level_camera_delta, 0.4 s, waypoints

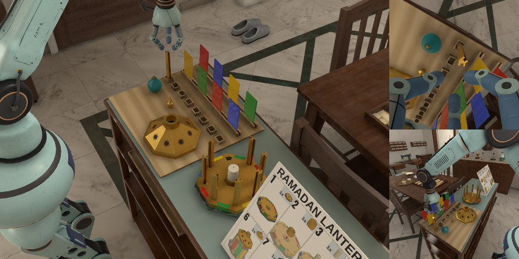R -96 863 1183, 0 100 -1, 88 1 48, 31, tips 0 -24 147, 21 11 147, -20 12 147. Base. Camera 1052, -1 74 67, 100 1 0

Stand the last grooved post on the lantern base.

R493520521500497499499i500500500m500500500 B500500500
